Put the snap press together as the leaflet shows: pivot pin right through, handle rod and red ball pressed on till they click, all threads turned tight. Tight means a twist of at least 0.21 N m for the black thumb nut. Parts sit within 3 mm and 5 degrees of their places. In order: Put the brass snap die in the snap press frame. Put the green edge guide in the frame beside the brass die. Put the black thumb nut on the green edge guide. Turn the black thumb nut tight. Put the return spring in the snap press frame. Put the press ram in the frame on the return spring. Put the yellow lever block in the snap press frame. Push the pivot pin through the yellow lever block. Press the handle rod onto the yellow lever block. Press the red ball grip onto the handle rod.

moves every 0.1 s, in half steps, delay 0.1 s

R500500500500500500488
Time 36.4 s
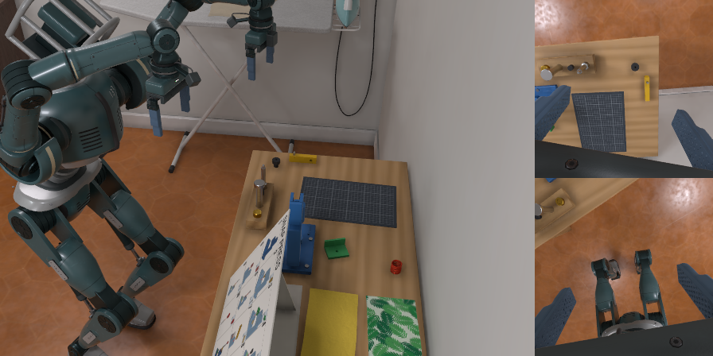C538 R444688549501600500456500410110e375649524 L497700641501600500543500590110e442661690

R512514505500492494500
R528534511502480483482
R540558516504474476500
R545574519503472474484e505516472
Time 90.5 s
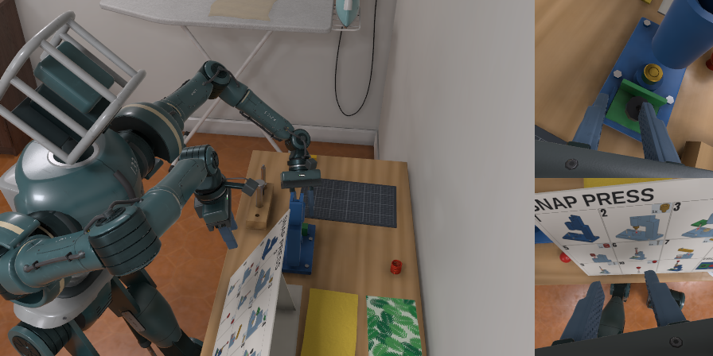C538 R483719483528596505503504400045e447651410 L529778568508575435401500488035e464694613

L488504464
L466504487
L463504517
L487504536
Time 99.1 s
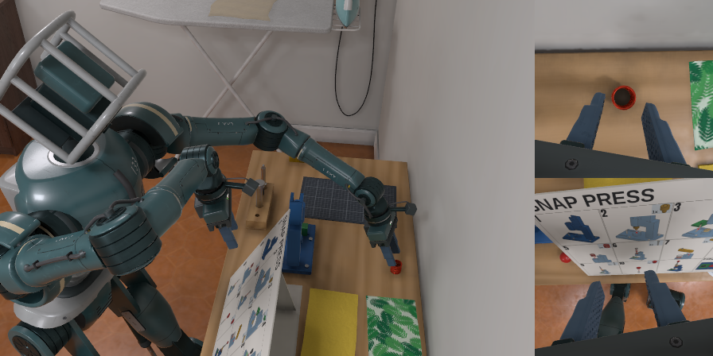C538 R483720483528596505503504400045e447651410 L587782530539591483461500408041e502708570

L509526494
L511526495
L509522496
L505514497
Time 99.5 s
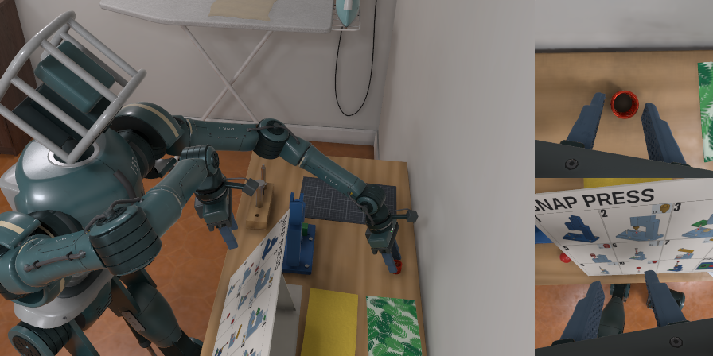C538 R483720483528596505503504400045e447651410 L589788529539591483461500408041e503711566

L504506499500500500500
L502502500
hold
hold
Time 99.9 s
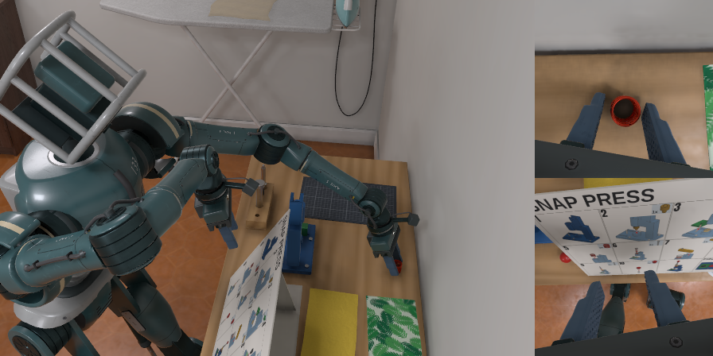C538 R483720483528596505503504400045e447651410 L590789529539591483461499408041e503713563

L500500500500500500460
hold
hold
hold
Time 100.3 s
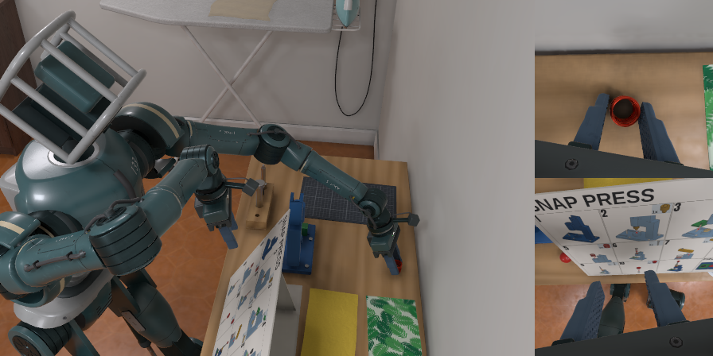C538 R483720483528596505503504400045e447651410 L590790529539591483461499408029e503713563

hold
hold
L500492500
L500480500
L495464495500504500500
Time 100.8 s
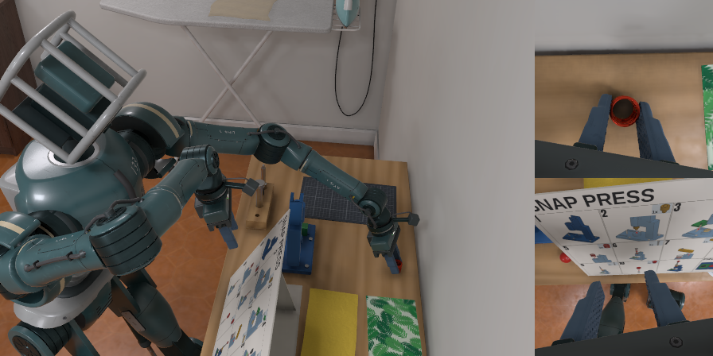C538 R483720483527596505503504400045e447651410 L590788528539591483461500408028e503712564

L487454487500510500500
L476448475500516500500
L467444460500520500500
L462446451500522502500
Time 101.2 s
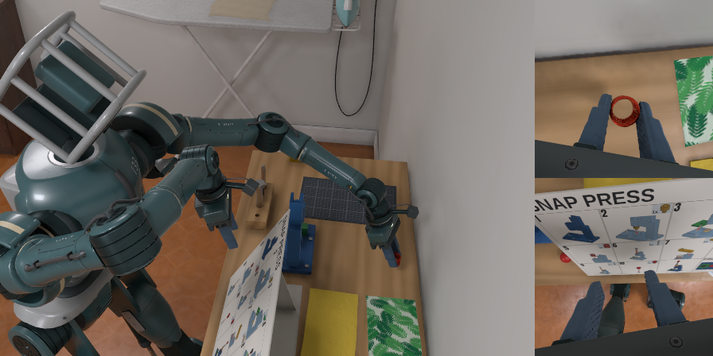C538 R483720483527596505503504400045e447651410 L586778524537591480453500412028e503707569

L462454451500520502500
L471470461498516500500
L487486480
hold
